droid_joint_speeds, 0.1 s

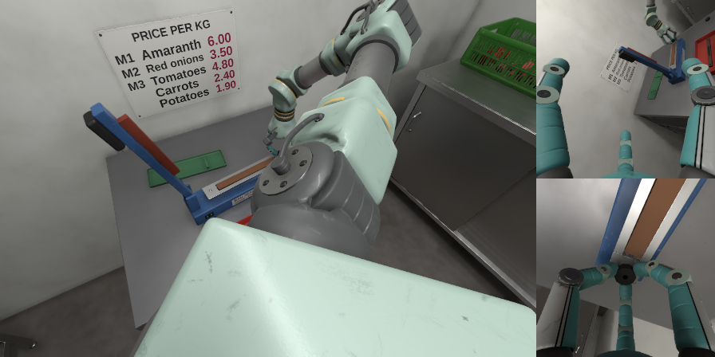R joints 51 104 -96 92 -94 53 -166, 183 -665 96, 0 0 -100, 70 -71 0, 22, tips 0 -19 146, 17 10 146, -16 9 145. L joints 89 52 -94 106 -16 48 141, 459 45 444, -9 -99 -7, -91 11 -41, 142, tips 0 82 147, 71 -41 147, -71 -41 147. Torso joints 483. Base. Head -73 51. Camera 47 -75 693, 19 -60 -77, -95 -30 0

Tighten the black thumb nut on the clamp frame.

[0.32, 0.01, -0.23, 0.02, -0.15, 0.09, 1.50, 0.95, 0.000, 0.011, -0.006, 0.000, 0.000, 0.000, 0.000, 0.000, 0.000, -0.01, 0.00, 0.00, 0.00, 0.00, 0.00, -0.01, 0.00, 0.000, 0.000, 0.000, 0.000, 0.000, 0.000, 0.000, 0.000, 0.000, 0.005, 0.000, 0.000, 0.00, 0.00, 0.00]
